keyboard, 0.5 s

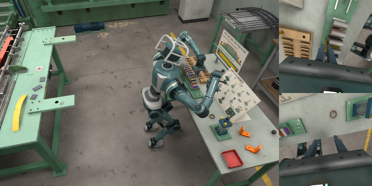R 561 1137 1045, -1 100 0, 22 0 -98, 54. L 551 1248 1393, 0 100 0, -98 0 -21, 11. Base. Camera 2229, -1 73 68, 100 1 0

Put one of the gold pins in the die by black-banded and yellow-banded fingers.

L> z14
